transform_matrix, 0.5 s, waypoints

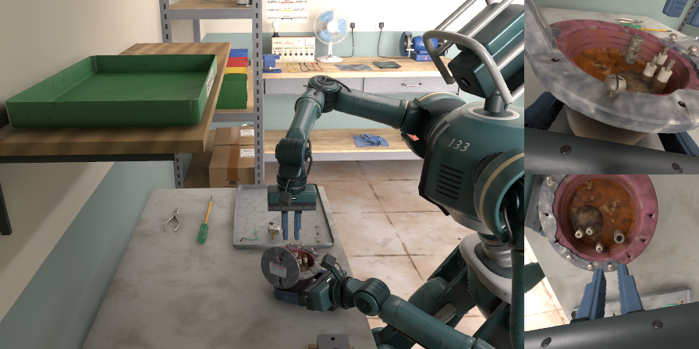R 451 -35 122, 0 1 -100, 100 -4 0, 16. L 451 27 22, 70 -65 -29, -68 -74 1, 97. Base. Camera 568 956 703, -5 -92 -39, -100 5 -1
right matrix: 0.036 0.999 -0.005 0.451 0.999 -0.036 0.006 -0.035 0.006 -0.005 -1.000 0.122; gripper: 0.016
left matrix: 0.217 -0.677 0.703 0.451 -0.186 -0.736 -0.651 0.027 0.958 0.010 -0.286 0.022; gripper: 0.097
base: 0.000 0.000 0.000

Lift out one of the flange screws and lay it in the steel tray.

right matrix: 0.041 0.999 -0.002 0.450 0.999 -0.041 0.006 -0.035 0.006 -0.002 -1.000 0.102
left matrix: 0.231 -0.676 0.700 0.450 -0.186 -0.737 -0.650 0.027 0.955 0.020 -0.296 0.023; gripper: 0.087
